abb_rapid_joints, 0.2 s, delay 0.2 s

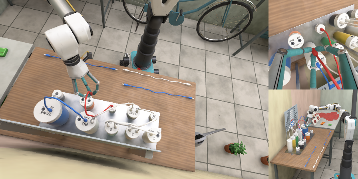R joints 111 83 -107 112 93 -72 6, 549 -453 244, 28 17 -94, 87 36 33, 10, tips 0 -10 198, 11 6 199, -10 5 198. Torso joints 368. Base. Camera 808 -358 909, -36 17 -92, 13 98 13
MoveAbsJ [111.5,82.8,-107.5,111.9,93.4,-71.9,5.8], vmax, fine, tool0;
g_MoveTo 9.8;
Set_thumb [0.0,-10.1,197.9];
Set_index [10.9,6.0,198.6];
Set_middle [-9.9,5.5,198.1];
Set_torso [368.0];
Set_base [0.0,0.0,0.0];

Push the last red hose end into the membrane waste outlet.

MoveAbsJ [110.1,75.0,-109.6,86.8,108.4,-65.1,-29.2], vmax, fine, tool0;
g_MoveTo 0.0;
Set_thumb [0.0,-3.6,195.7];
Set_index [-5.9,-0.3,191.8];
Set_middle [5.1,0.2,192.1];
Set_base [0.1,0.0,0.0];
